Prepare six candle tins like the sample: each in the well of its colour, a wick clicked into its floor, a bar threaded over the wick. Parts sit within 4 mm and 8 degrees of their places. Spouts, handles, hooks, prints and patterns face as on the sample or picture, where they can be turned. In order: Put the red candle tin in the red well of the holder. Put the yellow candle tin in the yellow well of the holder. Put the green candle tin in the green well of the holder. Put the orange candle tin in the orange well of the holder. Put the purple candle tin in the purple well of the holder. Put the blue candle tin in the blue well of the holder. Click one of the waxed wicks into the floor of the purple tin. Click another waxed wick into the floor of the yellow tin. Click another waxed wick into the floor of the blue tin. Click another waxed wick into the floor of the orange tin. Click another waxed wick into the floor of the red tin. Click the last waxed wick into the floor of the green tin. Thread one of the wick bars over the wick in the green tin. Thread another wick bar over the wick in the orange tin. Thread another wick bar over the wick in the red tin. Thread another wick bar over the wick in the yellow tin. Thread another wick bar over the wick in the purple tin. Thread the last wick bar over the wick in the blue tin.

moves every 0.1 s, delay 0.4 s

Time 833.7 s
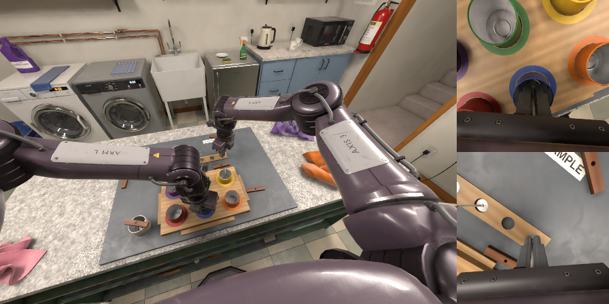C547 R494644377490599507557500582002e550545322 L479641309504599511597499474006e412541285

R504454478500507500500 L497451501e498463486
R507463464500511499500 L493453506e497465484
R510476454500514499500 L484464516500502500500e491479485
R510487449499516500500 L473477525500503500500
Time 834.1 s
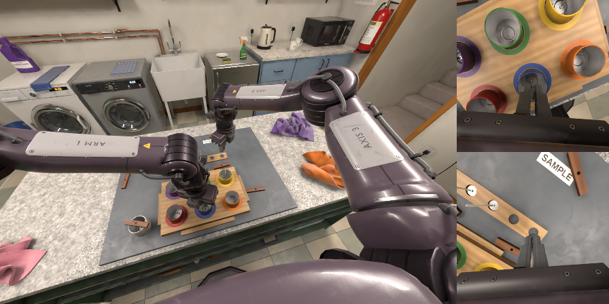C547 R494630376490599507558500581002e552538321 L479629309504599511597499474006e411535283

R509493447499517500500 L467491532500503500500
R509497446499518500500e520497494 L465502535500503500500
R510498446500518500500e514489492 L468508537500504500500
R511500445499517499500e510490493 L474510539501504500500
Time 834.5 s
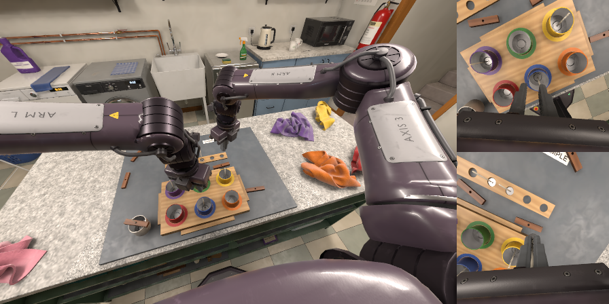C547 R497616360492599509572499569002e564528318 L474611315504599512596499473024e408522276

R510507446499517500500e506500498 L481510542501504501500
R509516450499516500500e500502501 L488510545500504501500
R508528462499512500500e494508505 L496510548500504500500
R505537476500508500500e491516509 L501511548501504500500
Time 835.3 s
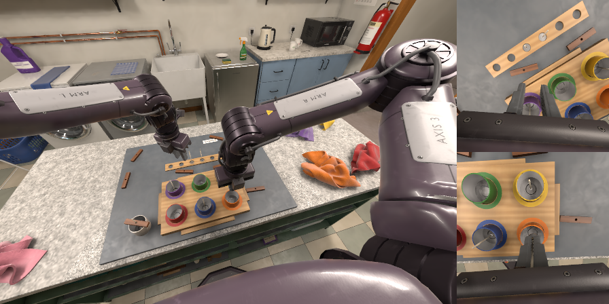C547 R505624318497599512596500528002e575526315 L455616352505599510592499462024e413526281

R499498498500500500500 L501506504
hold
hold
hold
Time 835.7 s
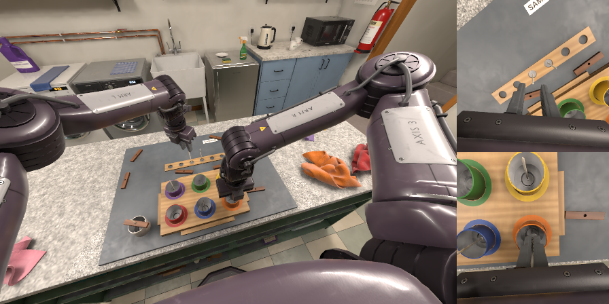C547 R505632316497599512596500526002e572531317 L457622366505599510591500458024e428533288

R500500499
hold
L500500497
R499500499
L499499497
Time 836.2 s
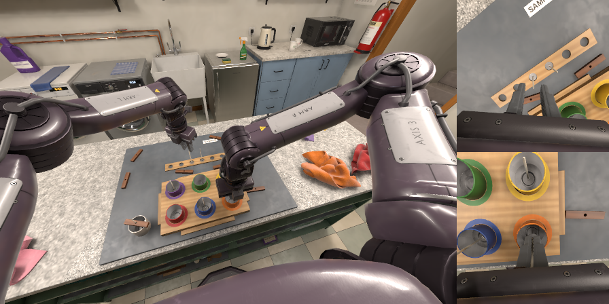C547 R505632316497599512596500526002e573531317 L457623367505599511591500458024e430535290

hold
hold
hold
R499507499 L500512498
R498515499 L500527498
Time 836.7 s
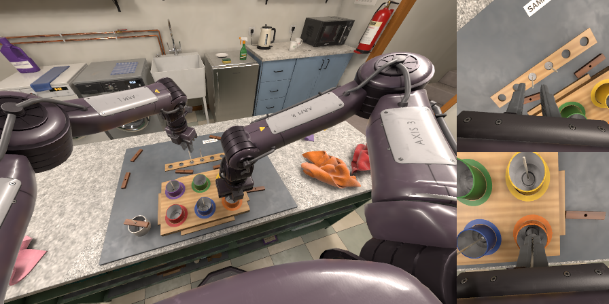C547 R505632316497599512596500526002e572531317 L457623367505599511591500458024e429535289

R498516499 L500537498
R499513499 L499538499
R500510499 L499531498
R500508498 L500521497
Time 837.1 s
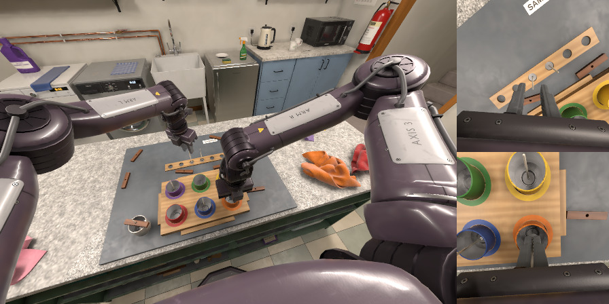C547 R505635316497599512596500526002e572532318 L457627367505599511591500458024e429536290

R500508498 L500510497
R500510498
R500514498
R500517498
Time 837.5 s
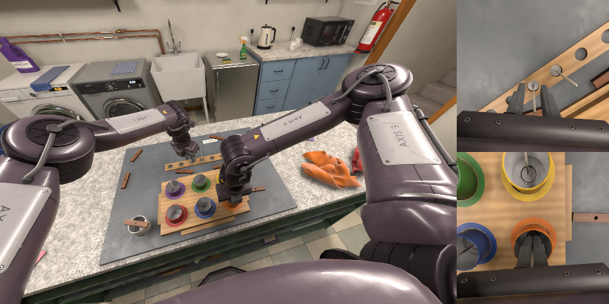C547 R505641316497599512596500526002e570535319 L457642367505599510591500458024e431545291

R500518498
R500515498
R500510498
R500504498 L499500500
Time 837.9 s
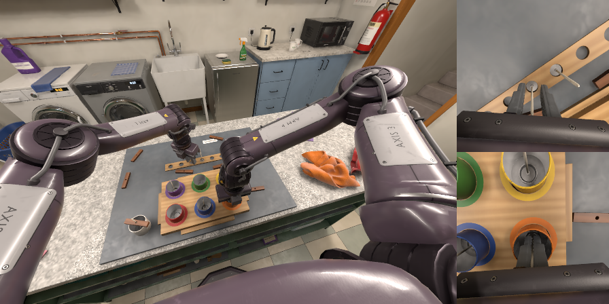C547 R504642317497599513597500526003e569537321 L457644367505599511591500458024e431547293

R500500498
R500496498
hold
hold
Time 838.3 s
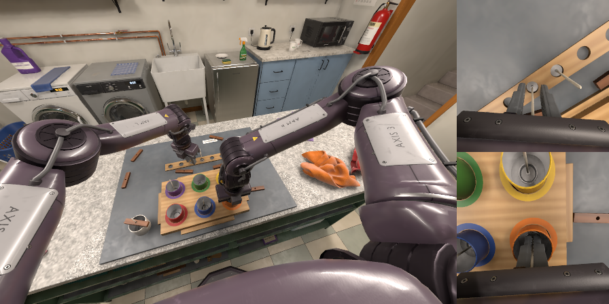C547 R505642317497599513597500526002e569537320 L457644367505599511591500458024e431547293

hold
hold
hold
R499500499
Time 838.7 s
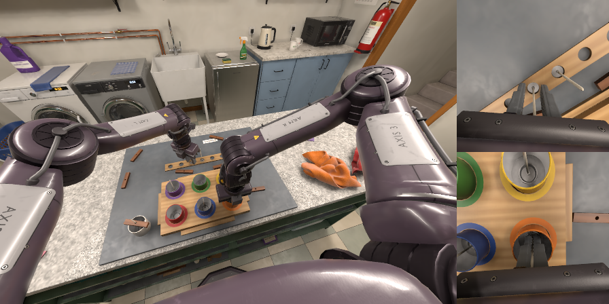C547 R505641316497599512596500526002e570536319 L457644367505599511591500458024e431547292

R499501499500500500510 L500500498500500500476
R500501499500500500506
L499499498
hold
hold
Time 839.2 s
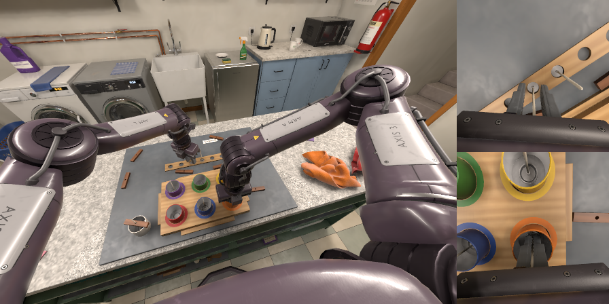C547 R505641316497599512596500526002e570536319 L457644367505599511591500458024e431547292

hold
hold
hold
L500497498
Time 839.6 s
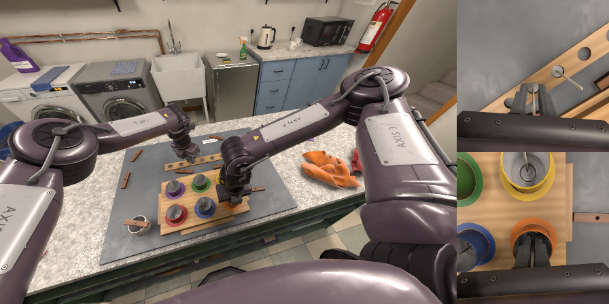C547 R505641316497599512596500526006e570537319 L457644367505599511591500458010e431547292

L500486497
R499498498 L499474493
R499488498 L498471477500498500500
R500475498e504485495 L497475459500497500500
R500463499e507478492 L497480449500496500500
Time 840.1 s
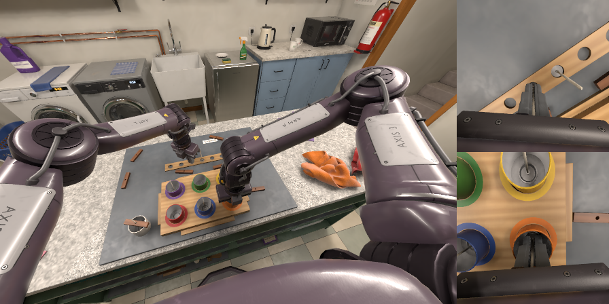C547 R505641316497599512596500526006e570537319 L457643367505599511591500458002e431546292

R499455499500500500518e509476490 L497485445500496500500
R497452502 L498488445499496500500
R495454508500499500500e502472487 L498489445499495499500
R487464520500496500500e492472489 L498489445499495500500
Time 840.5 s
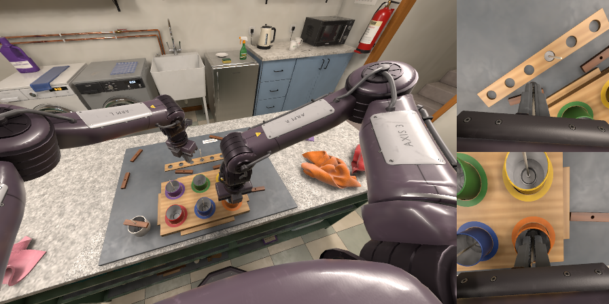C547 R505636316497599512596500526006e571533318 L456632357505599511592500460002e419537287

R478476531500494500500e482483496 L497489444499496500500
R475489537500493499500 L497489445499496500500
R474499540500492499500 L497492447499496500500
R473504541500492500500 L498506457499496500500
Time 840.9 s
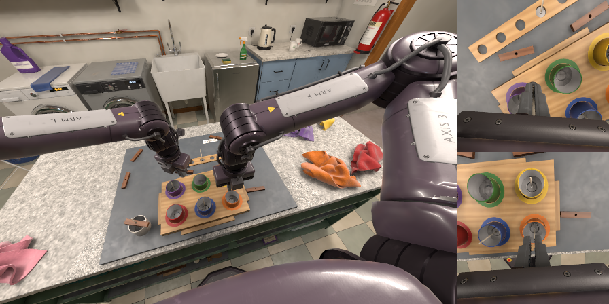C547 R504616318496599512596500527006e575521313 L455626334504599512594500467002e403532277

R473506540501493501500 L499522468
R474508540501493501500 L500526483499499500500
R474508541500492500500 L501521495
R474509540500492500500 L501511499
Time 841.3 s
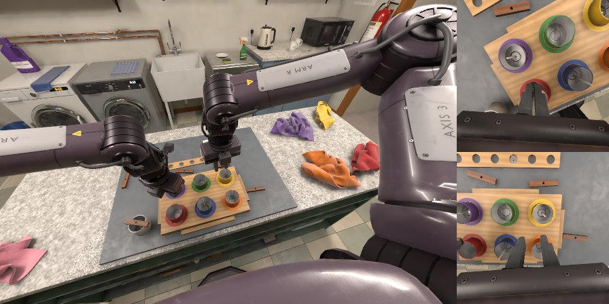C547 R493609334496599511593500537024e566517313 L454622310503599512596500472002e392529266

R475511538501493501500
R478515534501494501500 L501499498
R482518529501495500500
R489518518501496500500
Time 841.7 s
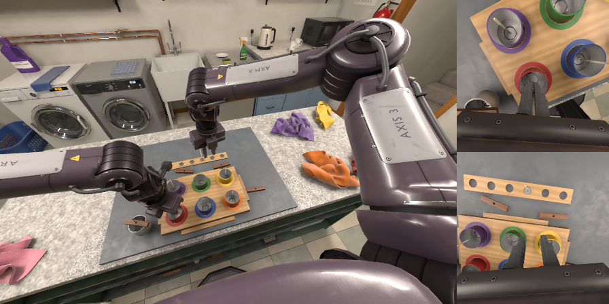C547 R481612353495599510588500548024e550521316 L454631302503599511597500475002e390535266

R495515508
R500509502
hold
hold
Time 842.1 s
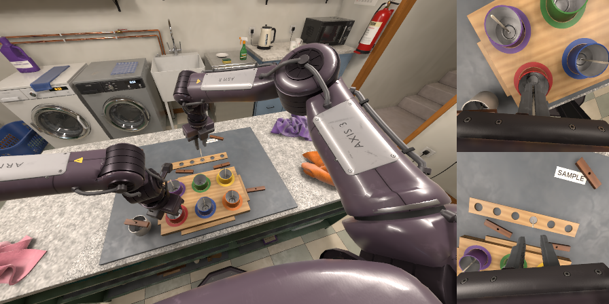C547 R471619368494599509583500556024e533529316 L454632302503599511597500475002e390535266

hold
hold
hold
R502499499 L502500500
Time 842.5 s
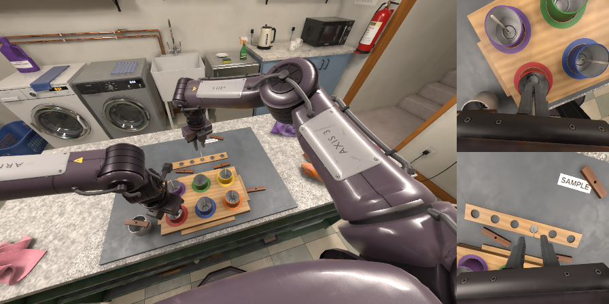C547 R470623371493599510582500557024e530533316 L454632302503599511597500475002e390535265

R503499499 L502499501
hold
hold
hold
R501512498 L501508499
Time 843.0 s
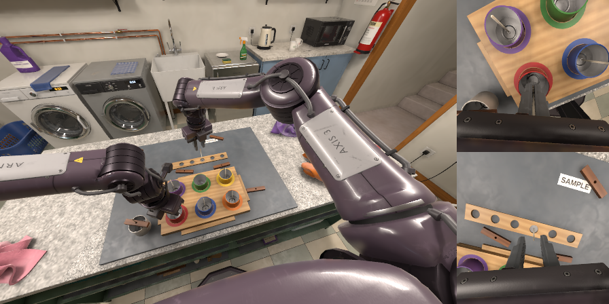C547 R470623371493599510582500557024e531533316 L454632302503599511597500475002e390535266

R502526498 L502517499
R502537498 L502517500
R501539499 L501513499
R501531499e494527502 L501510498
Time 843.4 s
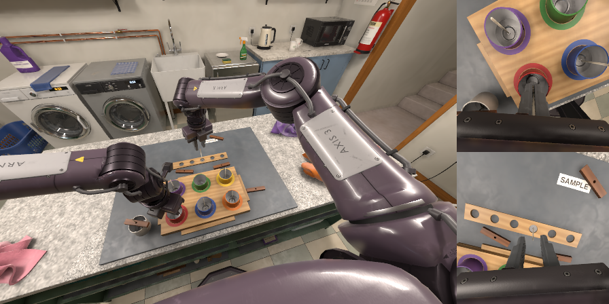C547 R470624371493599510582500557024e531533316 L454632302503599512597500475002e390535266

R501521498 L501508499
R502510498 L501508499
L501512499e504504505
L501515499
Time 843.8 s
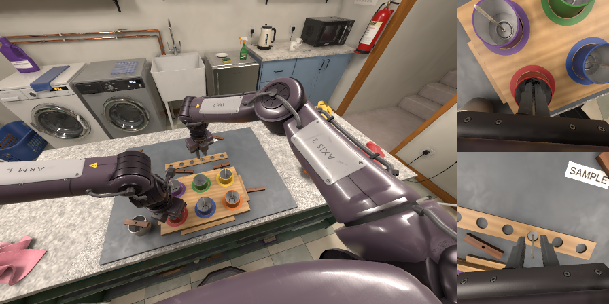C547 R470640371493599510582500557024e529541317 L454639302503599511597500475002e391539268

R501501500 L501518499
L500519499
L500516498
L500511498
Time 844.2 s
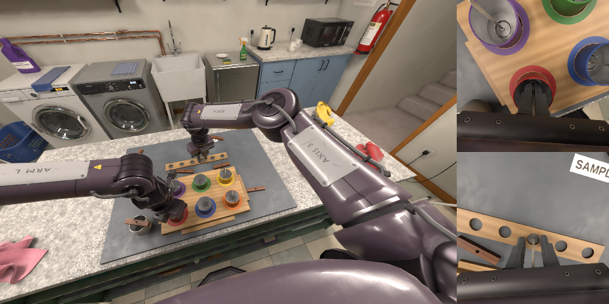C547 R470644371493599510582500557024e528547319 L454641303503599512597500475002e391540270

L500505498
L500500498
L500497498
L501496498
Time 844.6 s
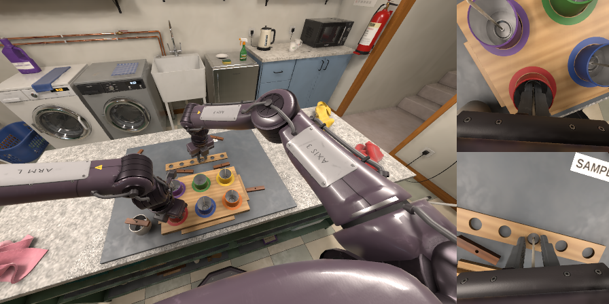C547 R470644372493599510582500557024e528547319 L454642304503599513597500475002e391540270

hold
hold
hold
hold
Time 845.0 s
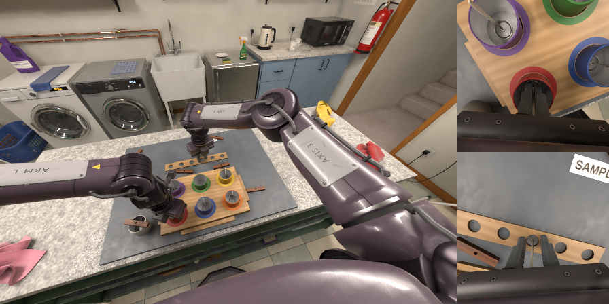C547 R470644371493599510582500557024e528547318 L454641302503599511597500475002e391539268

L501501499
R501500498500500500476 L501502499500500500510
L501501499500500500506
hold
R502499499
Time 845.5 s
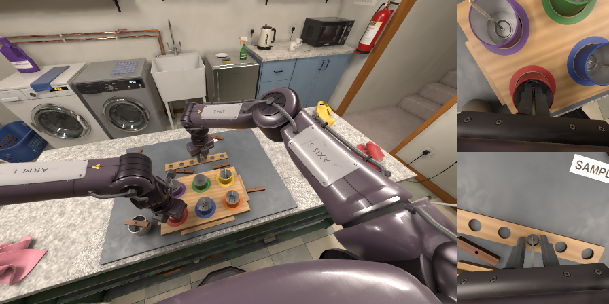C547 R470644371493599510582500557024e529546318 L454641302503599511597500475002e391539268

hold
hold
R501497499 L501498499
R501486499 L500487499
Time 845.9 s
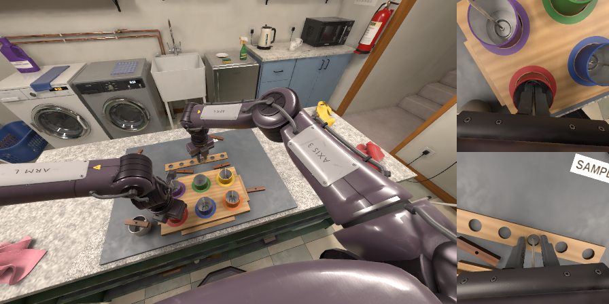C547 R470644370493599510582500557023e529546318 L455641302503599511597499475009e391540268

R501473496 L500473499
R503465485500498500500 L501459499
R505463472500496500500 L502450499500500500540
R507470460500495500500 L501446499500500500540e500470485
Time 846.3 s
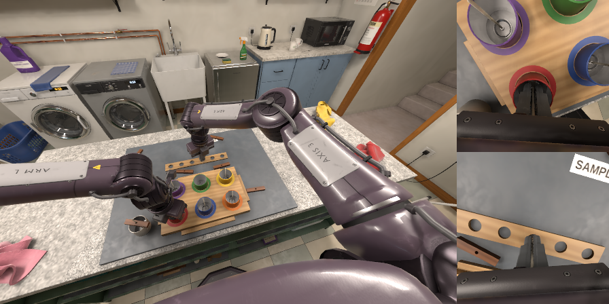C547 R470644371493599510582500557002e529546318 L455641302504599511597499475007e391540268

R506480451500493500500 L498449501500502501540e503464483
R506485447499493500500 L486468508501508500540e497478480
R506488448499493500500 L473489517501514500540
R504504458500494499500 L465504522501517499540
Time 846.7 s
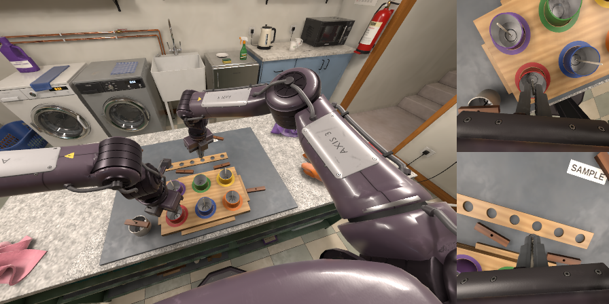C547 R471630365493599510580500560002e536536318 L455624302504599512597499475007e390532263

R502521471499496499500 L463512523502518499540
R501525484499498500500 L463516522503518499540
R502520494 L465516522503519499540
R502511498 L466515521502519499500
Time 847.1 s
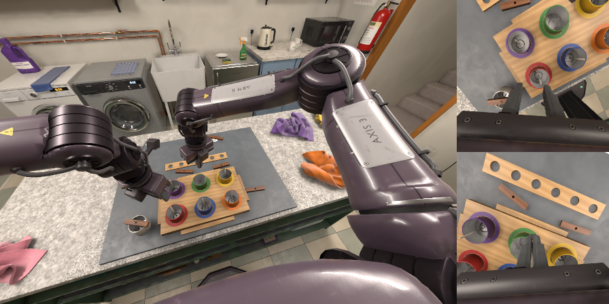C547 R472622343491599510573500568002e546528319 L448610306505599512593500464041e387522255

L466514521502518499500
L465515520502518499500
L464515521502519499500
L465515521502519499500e503511513
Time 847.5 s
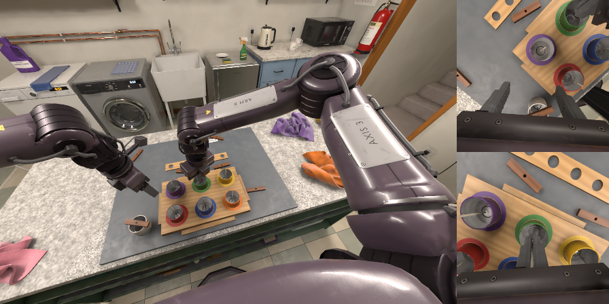C547 R473631334492599509571500571002e547532320 L432616316511599513579499439082e382528249

L465514521502519499500e504515516
L465515521502519498500e508515521
L466515520502518498500
L467515519501517499500
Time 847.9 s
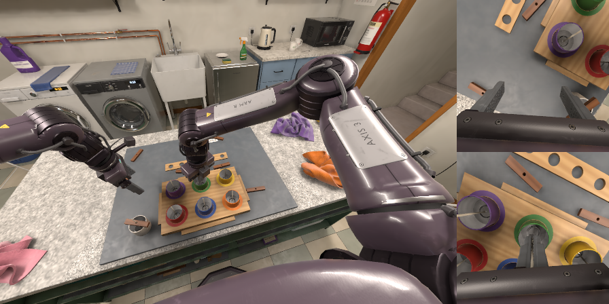C547 R473632335492599509571500571002e547533320 L415623326517598511559499419093e381532251

L471515518501516499500
L480515512501511499500
L489514506501506500500
L496508501
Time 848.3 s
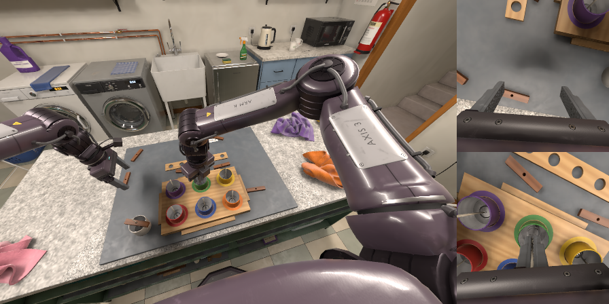C547 R473632334492599509571500571002e547532320 L399630336523597508534499406093e384537258

hold
hold
hold
hold
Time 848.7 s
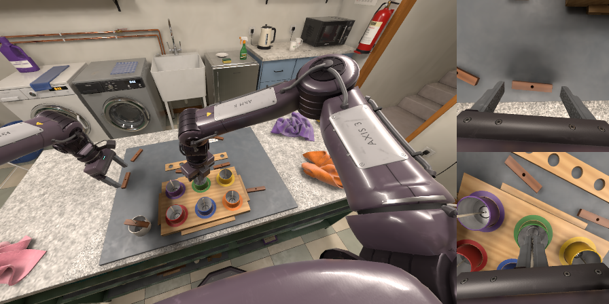C547 R473632334492599509571500571002e547532319 L389638342526597504517499401093e391541268

hold
R501508500 L502507498
R501516501 L502515498
R501517501 L501516498500501500500
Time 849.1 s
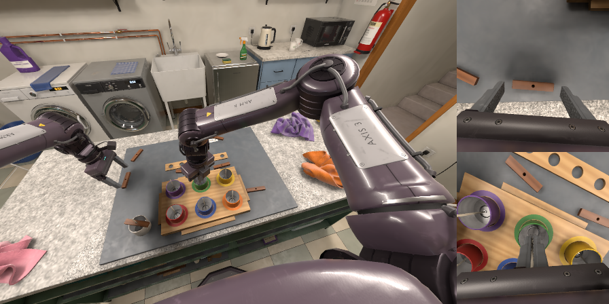C547 R473632334492599509571500571002e547532320 L389638342526597504516500401093e391542269

R500513500 L501512499
R501510499
R502507499 L502500498
R501508499
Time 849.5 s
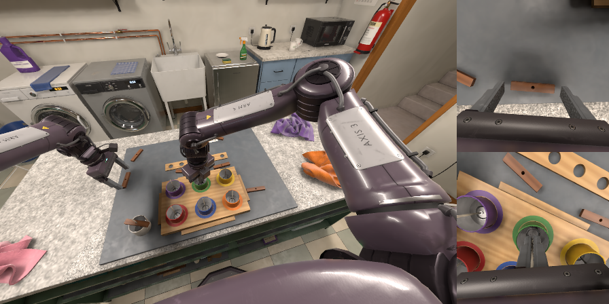C547 R473636335492599509571500571002e546535320 L389642342526597504517500401093e391544269

R501511499
R501515499
R501517500
R501518499
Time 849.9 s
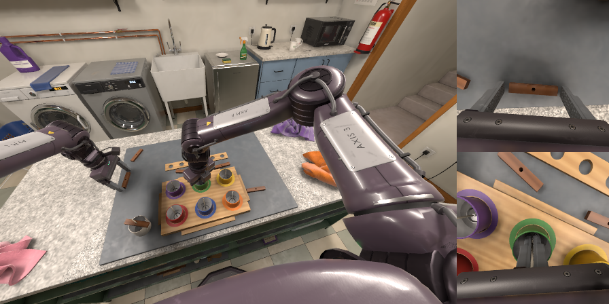C547 R473641335492599509571500571002e545537320 L389645342526597504516500401093e392546270

R502517499
R502511499e496503500
R502505499
R502501499
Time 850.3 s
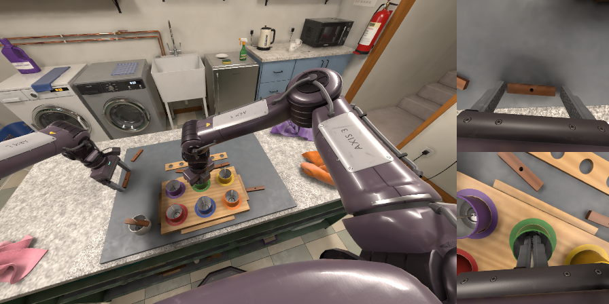C547 R472642336491599510571499571002e544539322 L389645343526597504516500401093e391546272

R502497499
hold
R501497499
hold
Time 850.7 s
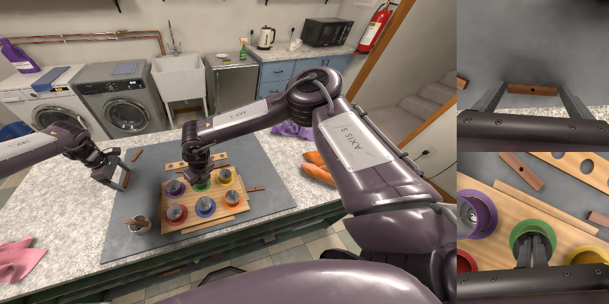C547 R473642336492599509571500571002e544538321 L389646342526597504516500401093e392547271

hold
hold
hold
hold
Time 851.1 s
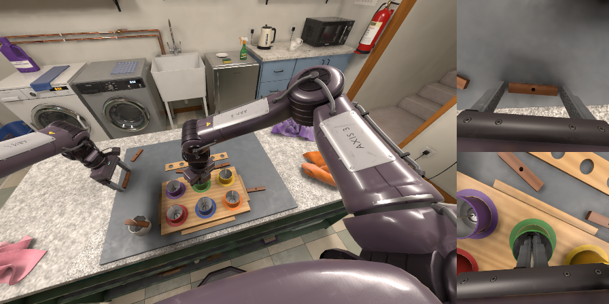C547 R473641335492599508571500571002e545537320 L389645342526597504516500401093e392546270

hold
L502499498
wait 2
R502501499
R502502499500500500510 L502499499500500500460
R501501499500500500506 L502499499500500500460
L501499499500500500460
L501499498500500500460
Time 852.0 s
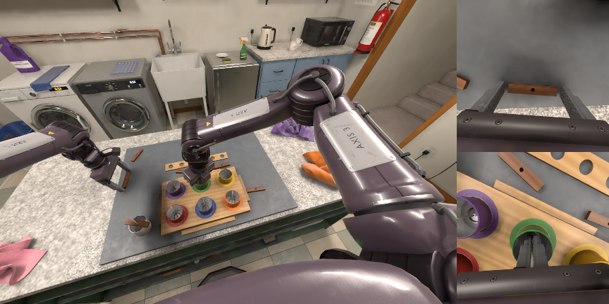C547 R473641335492599509571500571002e545537320 L389645342526597504516500401093e392546270

L501499498500500501490
L501499499500500501490
R502498499 L502497499500499500490
R502488499 L505486498500498500500
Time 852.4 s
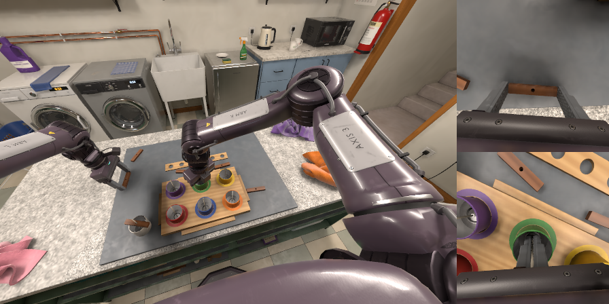C547 R473641335492599509571500571002e545537320 L389645342526597504516500401079e392546270

R501474499 L509474498500496500500
R501461499 L520467497500490500500
R502453499 L529467496500484500500
R502449499 L534474496500482500500
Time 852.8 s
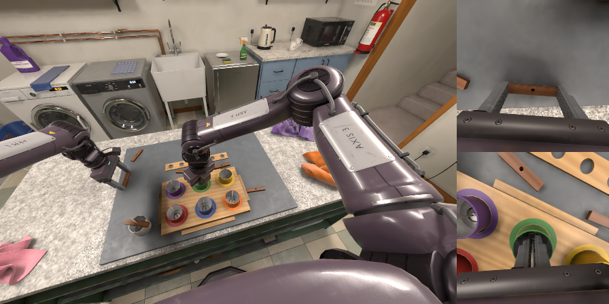C547 R473641335492599509571500571006e545537320 L389645342525597504516500401079e392546270

R503451499500499500500 L535482496500481500500
R514466499501494501500e516481493 L534487497500481500500
R527483498501488501500e529487495 L534490498500481499500
R535501498501484502500e536499498 L536491497500481499500
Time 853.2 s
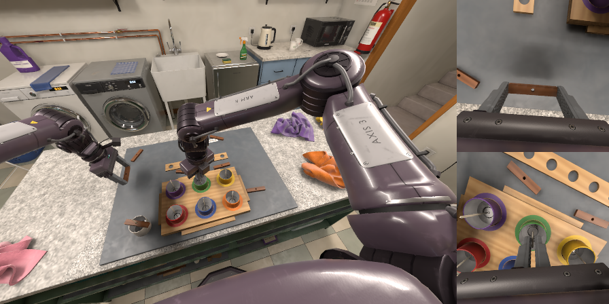C547 R473626335492599509571500571006e548529319 L397632341524597508531500405079e387539263

R538513498501483502500e539506499 L536491496500481500500
R539518497501483502500e539509497 L535491496500481500500
R538518496501483503500e539508494 L534491497500481499500
R538518496501482503500e539510492 L533492496499481499500
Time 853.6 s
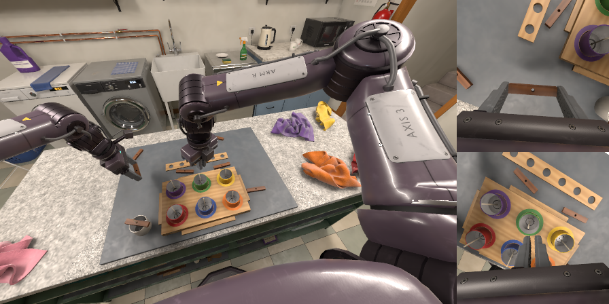C547 R479610335490599509564499577006e557520316 L412626340521597515557500418079e384538259

R538518496501482502523 L533492496499481500500
R538518496501483502500 L534492496500481500500
R538518496501483503500 L534491497500481500500
R538518496500482503500e537522485 L533491496500481500500
